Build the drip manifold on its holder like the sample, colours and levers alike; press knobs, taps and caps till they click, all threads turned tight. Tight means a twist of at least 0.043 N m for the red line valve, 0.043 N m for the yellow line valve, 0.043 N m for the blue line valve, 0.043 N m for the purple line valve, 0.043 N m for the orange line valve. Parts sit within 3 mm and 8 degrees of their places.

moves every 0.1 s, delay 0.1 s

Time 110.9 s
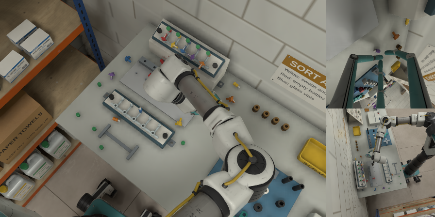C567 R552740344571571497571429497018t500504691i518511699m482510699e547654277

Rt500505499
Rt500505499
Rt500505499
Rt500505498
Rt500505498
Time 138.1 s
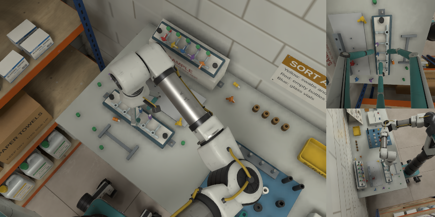C567 R480727341504599511416509447046t500471699i526515699m475515699e543669275

R460511501506458491500
R460515501506458490500
R461523501506459490500
R463529501505461490500
R473524501504473492500
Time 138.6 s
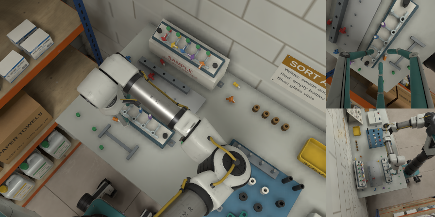C567 R466734342508597522456523413047t500471699i526515699m475515699e537669282

R485513500502485496500
hold
hold
R499500499500500500500
hold
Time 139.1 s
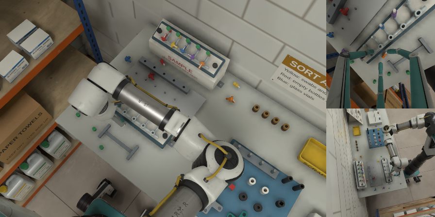C567 R463738343509597524469526409047t500471699i526515699m475515699e535669284

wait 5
Rt500502501
Rt500508498
Rt500508498
Rt500508498
Rt500508498
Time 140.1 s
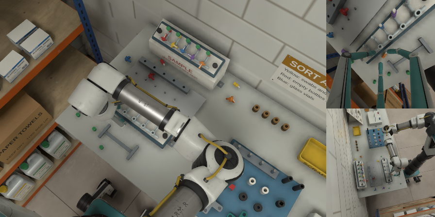C567 R463738343509597524469526409040t500480697i526515699m475515699e535669284

Rt500508498
Rt500508497
Rt500508498
Rt500507498
Rt500506499
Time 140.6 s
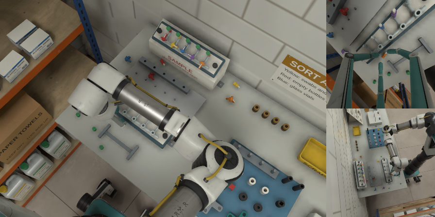C567 R463738343509597524469526409032t500492694i526515699m475515699e535669284

Rt500506499
Rt500505499
Rt500506499
Rt500506498
Rt500506498
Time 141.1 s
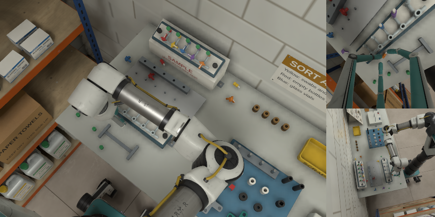C567 R463738343509597524469526409028t500501692i526515699m475515699e535669284

Rt500506498
R499500500t500505499
Rt500505499
Rt500505499
Rt500505498
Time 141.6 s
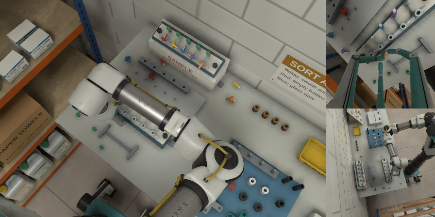C567 R463738343509597524469526409033t500510690i526515699m475515699e535669284

Rt500505498
Rt500505498
Rt500505498
R498504501t500505498
R498512502t500505498
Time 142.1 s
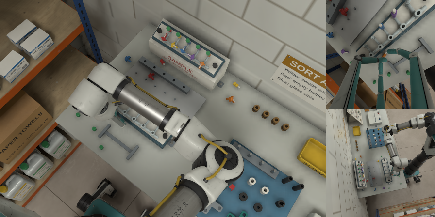C567 R463738343509597524469526409039t500518687i526515699m475515699e535669284

R498520502
R499522501
R499518500
R498511500
hold
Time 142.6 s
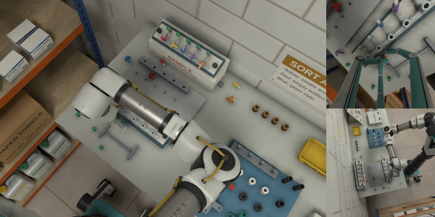C567 R463746343509597524469526409041t500521685i526515699m475515699e534673283

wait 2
Ri499500500m503498501
Ri497498501
hold
Rm503498501
Rm504498500
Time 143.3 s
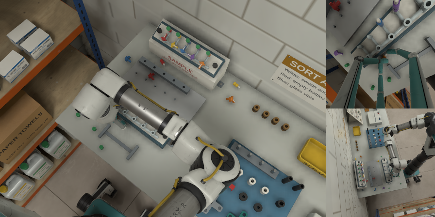C567 R463746343509597524469526409037t500521685i524513700m477513700e534673283

Ri499500500m505498500
Rm506498499
Rm504498499
Rm501499499
Rm499500500
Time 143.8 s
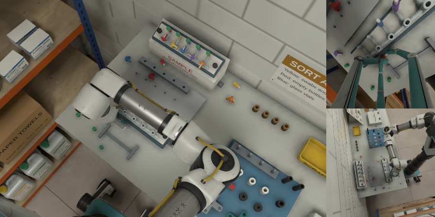C567 R463746343509597524469526409031t500521685i523513700m484509699e534673283

hold
hold
Ri495498500m504498500
Ri494498500
Ri494498499m504498500
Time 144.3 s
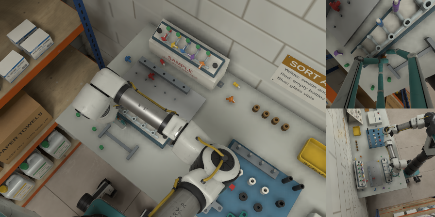C567 R463746343509597524469526409030t500521685i521512700m484509700e534673283

Ri493498499m505498500
Ri492498498m506499499
Ri491498498m507499499
Rm509500498
R499499499i491499498m510501498
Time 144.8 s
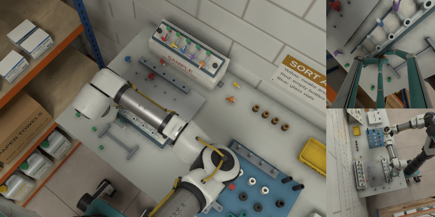C567 R463746343509597524469526409028t500521685i519511700m484508701e534673283

hold
hold
R501488493500502500500
R505477485499505501500
R517474473497512504500
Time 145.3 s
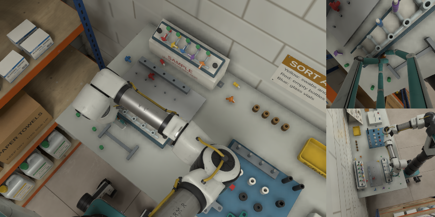C567 R463744342509597524468526409029t500521685i520511700m484509701e535672282

R529479461495519506500
R537488453493524508500
R541493450493526508500e535499449
R542497449492527507500
R541499450492527506500
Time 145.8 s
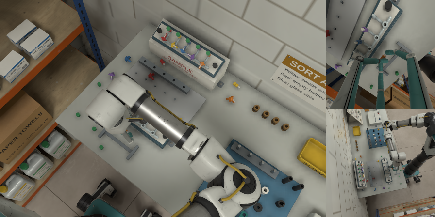C567 R478738323505599514438514423029t500521685i520511700m484509701e549672265

R540502451491526505500
R537504454492524505500
R533509459493522504500
R527514466494518503500
R517519478495512501500
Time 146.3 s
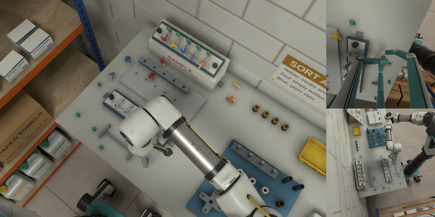C567 R493740306501600503416502445029t500521685i520511700m484509701e558671243

R508520488
R502515496
hold
hold
hold
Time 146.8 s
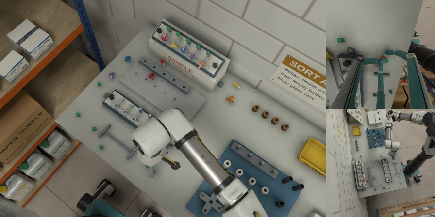C567 R496746301500600500412500452029t500521685i520511700m484509701e558673239

hold
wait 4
Ri504503500m496502500
Rm497502499
hold
R499499499500501500500i505502499m496502499
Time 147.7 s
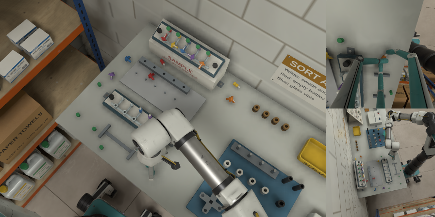C567 R496747301500600500412500452034t500521685i523514700m482511700e558673239

Ri504502500m496502500
Rm496502500
Rm496502500
Rm496502499
Rm496502499
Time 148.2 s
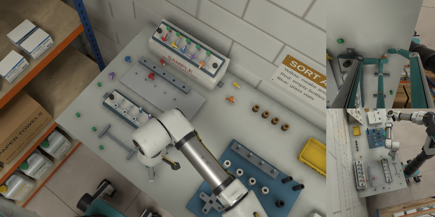C567 R496747301500600500412500453041t500521685i527516700m476514700e558673239

hold
Rm498501500
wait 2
R498488500
R498478500
R498478500
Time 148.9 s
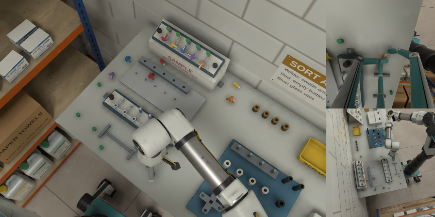C567 R496745301500600500412500453043t500521685i527516700m473515699e559672239

hold
R499494500
hold
hold
hold
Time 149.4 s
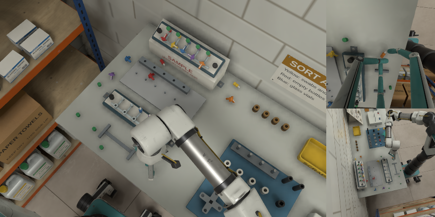C567 R496741301500600500412500452043t500521685i527516700m473515699e559671240

R498497498504487501500t500458514i491495499m509495500
R498494497507474502500
R499493495510464502500e511483472
R499492495511460502500
R499494496512460501500
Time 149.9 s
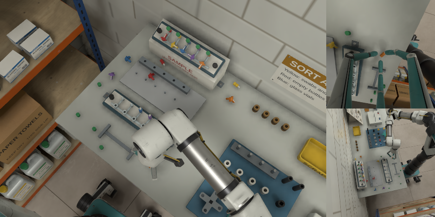C567 R496739301497600508433504426029t500480699i518511699m482510699e562667233

R499495496512460499500
R498496495513460498500
R498497495513460497500
R498498495514461496500
R499499495514461495500
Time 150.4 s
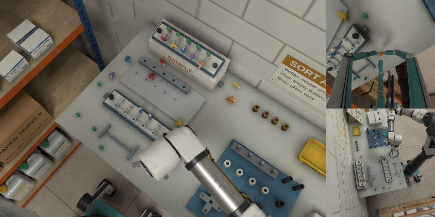C567 R496737300490597522484521404029t500479699i518511699m482510699e564662221

R499499496515461494500
R499500496515461493500
R499500496516462491500e501483464
R499500496517463490500
R498500496517463489500
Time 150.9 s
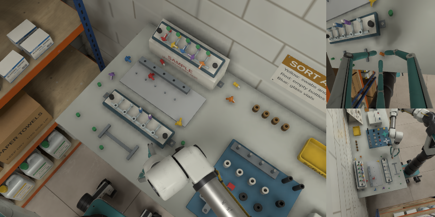C567 R496737299484592534533538414029t500479699i518511699m482510699e565657208

R498500496517464488500
R498501495518464487500
R498502496518465487500
R499504495519465485500
R499505496519466484500
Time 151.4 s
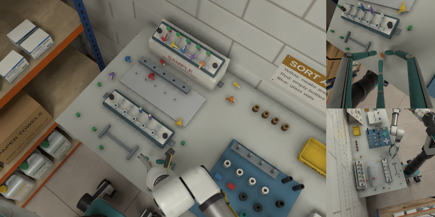C567 R495738299478585547576545454029t500479699i518511699m482510699e564653196

R499507496520467483500
R498507496519469484500
R498505497514478488500
hold
hold
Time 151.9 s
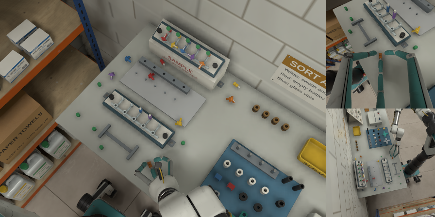C567 R495740298473577558594533501029t500479699i518511699m482510699e562650189

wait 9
R497499500
hold
hold
hold
Rm503498501
Rm507496497
Rm507496497
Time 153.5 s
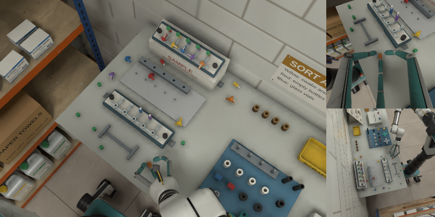C567 R495740298472577558595532502027t500479699i518511699m485509699e562650189

Rm507496497
Rm507496497
Rm507496497
Rm507496497
Rm507496497
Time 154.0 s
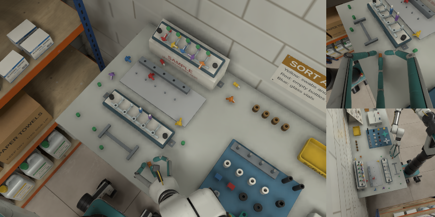C567 R495740298472577558595532502019t500479699i518511699m495503694e562650189

Rm507496496
Rm507496496
Rm507496496
Rm506496496
Rm506496496
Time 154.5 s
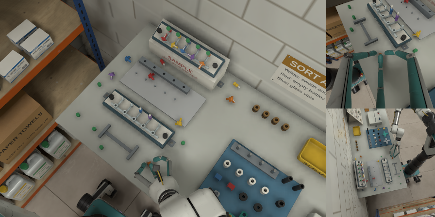C567 R495740298472577558595532502020t500479699i518511699m507496688e562650189

Rm506496496
R498504499m506497496
R497513498m506497496
R497520498
R497523499500500499500
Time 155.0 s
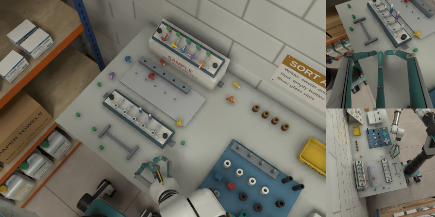C567 R495742298472577558595532502027t500479699i518511699m515491682e562652190

R498518499
R497511499
hold
hold
hold
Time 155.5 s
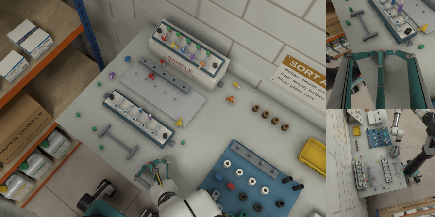C567 R494748297473577558595532502028t500479699i518511699m516491682e562654191

hold
Rt500502501i497498501
hold
Rt500503501
Rt500504500i496498500
Rt500505500i495497500
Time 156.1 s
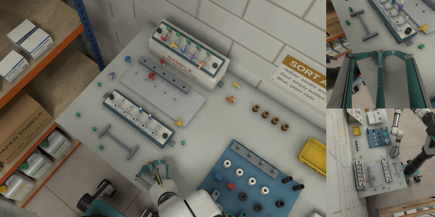C567 R494748297473577558595532502021t500484700i514508700m516491682e562654191

Rt500505499
Rt500505499i496498499
Ri495498499
Rt500505499i493497498
Ri493496498
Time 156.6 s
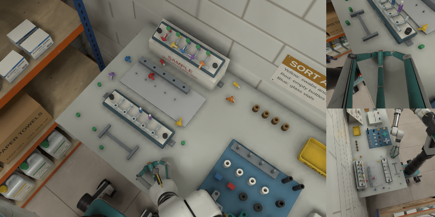C567 R494748298473577558595532502016t500488700i511507700m516491682e562654191

Rt500505500
Rt500504500
Ri493495497
Rt500504498i494494497
R499492502498502502500t500503498
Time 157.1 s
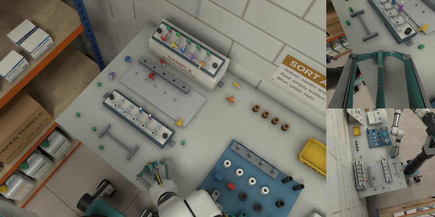C567 R494748297473577558595532502016t500489700i511507700m516491682e562654191

R500477506495504505500t500502499i495493498
R501465513489510510500t500502499e504488507
R502461521481516516500e508490520
R502465528475520521500
R503471531472523522500
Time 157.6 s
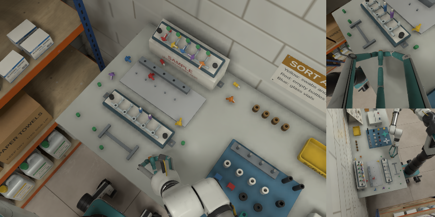C567 R496736304468583545585546476016t500487700i510506700m516491682e564652198

R503477532470525521500
R503482531469526520500
R503487531469526518500
R503490531468527516500
R504492531467527514500
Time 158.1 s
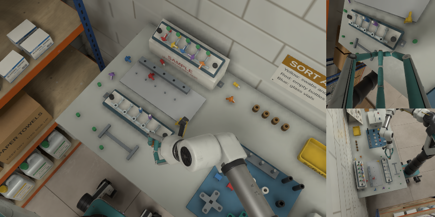C567 R497731315457588520554543427016t500487700i510506700m516491682e566655219

R504492531467527512500e496503556
R504493531466527510500e493501558
R504494531465526508500e490500559
R504495531465526507500
R504496531464526505500
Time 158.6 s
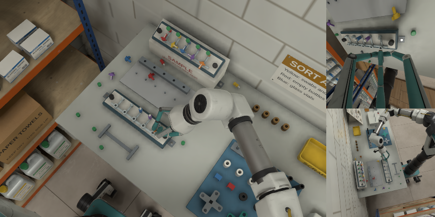C567 R499729325449586496521508402016t500487700i510506700m516491682e563656244

R503501529466524503500
R503509526470521501500
R501512519477515500500
hold
hold
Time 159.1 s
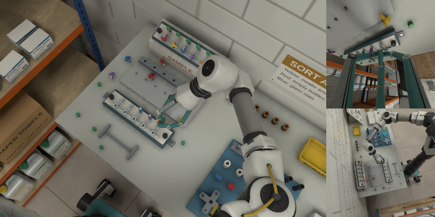C567 R500731334443579477494469405016t500487700i510506700m516491682e555658263

R499500500
hold
hold
hold
hold
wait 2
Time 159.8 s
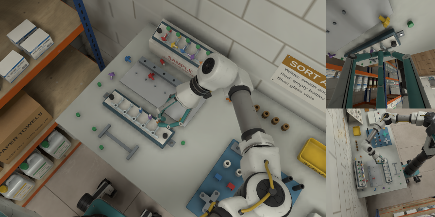C567 R500731334444579477493468405016t500487700i510506700m516491682e554658264

hold
hold
R499499499
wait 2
R499503498
R499506496501500499500
R499507496
hold
R500502499
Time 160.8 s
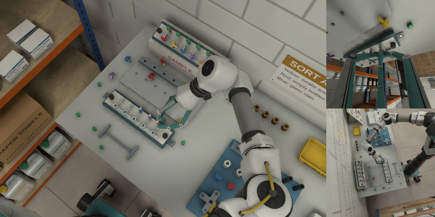C567 R500734333444580478493469405016t500487700i510506700m516491682e555659262

R501501501
R502501501
hold
R501500501498500505500
R502501501495500510500
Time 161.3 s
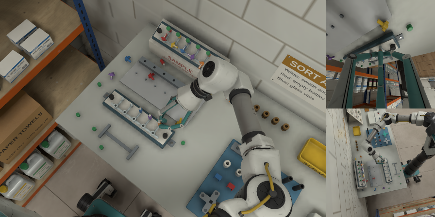C567 R501734333444580478493469405016t500487700i510505700m516491682e554660263

R503503502493500514500
R503504502492500514500
R502503501494500510500
hold
R499500500499500502500
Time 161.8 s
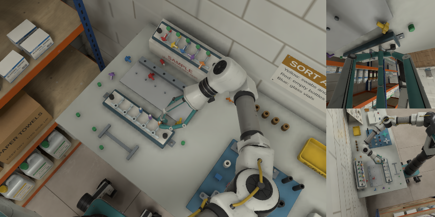C567 R501734334432567471499459409016t500487700i510506700m516491682e550665268

hold
hold
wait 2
Rt500497499i503502499
hold
hold
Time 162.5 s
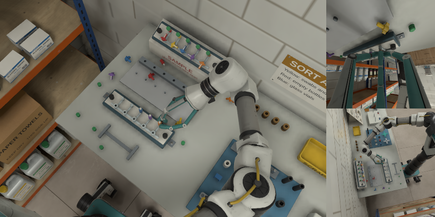C567 R501735334431566471500459409019t500485699i511508699m516491682e549666268

Rt500496499i505502500
Rt500495501i505502501
Rt500494501i506502501
Ri504502500
Ri502501500
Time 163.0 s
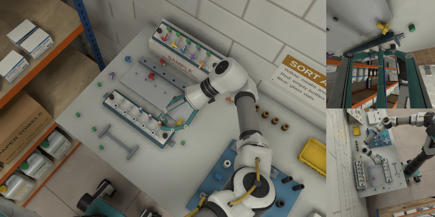C567 R501735334431566471500459409027t500479700i518510700m516491682e550666268

hold
hold
R499488499
R499478499
R499478499
R498486499
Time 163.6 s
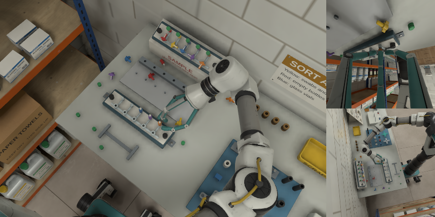C567 R502731334431566471500459409029t500478700i519511700m516491682e551663267

hold
hold
hold
R498494500511491500500t500503500i497499500m469518518
R497489500521482500500t500503499i496498499m472516517
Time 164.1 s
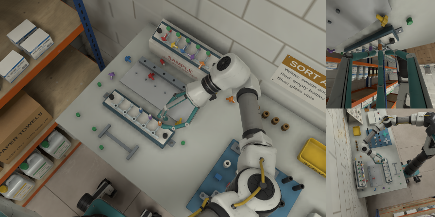C567 R502729334431567471501461408024t500478700i519511700m511494686e551663267

R496484499529474500500t500507498i491495497m481511511
R496483498530471499500t500502500i499499500m491505503
R496484499530469499500
R497487499529467499500
R496490499529466499500
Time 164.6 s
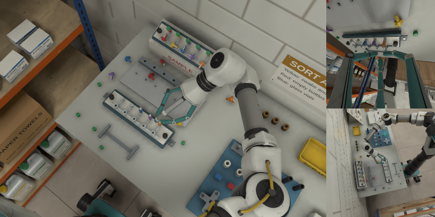C567 R501724334441577475536497407022t500482699i515509699m486508699e555658263

R496494499528466498500e505491496
R496496499526465497500e505490495
R496497499525465497500e504491497
R496497499524464497500
R496497499523463496500
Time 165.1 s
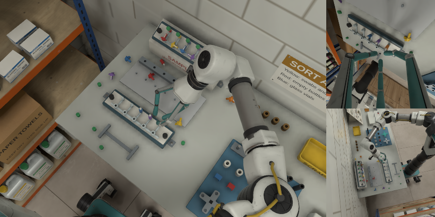C567 R501723334456588481579528445023t500482699i515509699m485509699e557654262

R496497499521462496500
R496497499520461495500
R496498499519461495500
R495498499518460494500
R495498498516460493500
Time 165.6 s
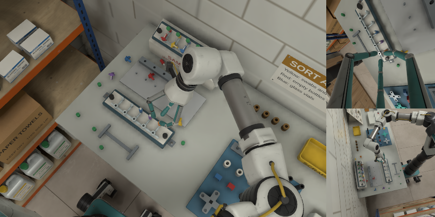C567 R501722334469594487595531498023t500482699i515509699m485509699e557652261

R495498499515460493500
R496500499513459493500
R496503499512459492500
R496507499511458491500
R495510499510458491500e499494504
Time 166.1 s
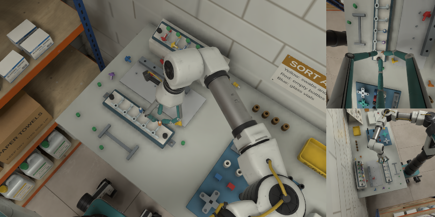C567 R501723334484599493581517556023t500482699i515509699m485509699e557650263

R495514499508458490500
R496517499507460490500
R497522499505470492500
R497524499503481495500
R498519499501491498500
